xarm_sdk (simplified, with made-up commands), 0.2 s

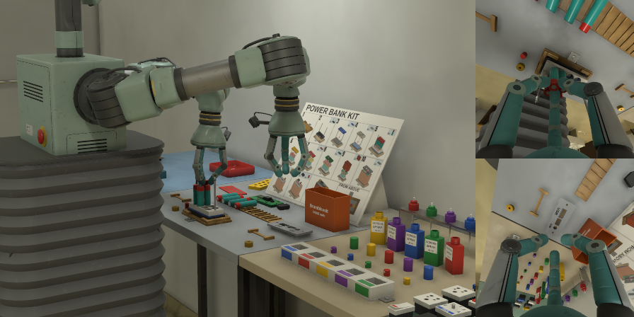R 483 -226 160, 0 0 -100, 100 1 0, 25, tips 0 -20 146, 17 10 146, -18 10 146. L 398 33 98, -11 -1 -99, 83 -55 -9, 14, tips 0 14 146, 15 -8 146, -12 -7 146. Base. Camera -588 -1786 577, 50 84 -20, 86 -51 -1
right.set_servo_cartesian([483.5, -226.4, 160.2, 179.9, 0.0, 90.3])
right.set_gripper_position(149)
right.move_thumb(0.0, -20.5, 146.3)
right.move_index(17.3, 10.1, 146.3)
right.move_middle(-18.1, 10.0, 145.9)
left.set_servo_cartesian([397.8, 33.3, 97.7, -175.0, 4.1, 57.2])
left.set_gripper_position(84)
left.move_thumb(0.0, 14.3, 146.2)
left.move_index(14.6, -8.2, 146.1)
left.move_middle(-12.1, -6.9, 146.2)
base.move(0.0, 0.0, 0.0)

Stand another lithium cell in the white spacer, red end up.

right.set_gripper_position(152)
right.move_thumb(0.0, -20.8, 146.4)
right.move_index(17.7, 10.2, 146.3)
right.move_middle(-18.7, 10.2, 146.1)
left.set_servo_cartesian([398.5, 33.8, 97.5, -175.0, 4.6, 57.7])
left.set_gripper_position(81)
left.move_thumb(0.0, 15.3, 146.2)
left.move_index(15.6, -8.2, 146.1)
left.move_middle(-13.1, -6.9, 146.2)
base.move(0.1, 0.1, 0.0)
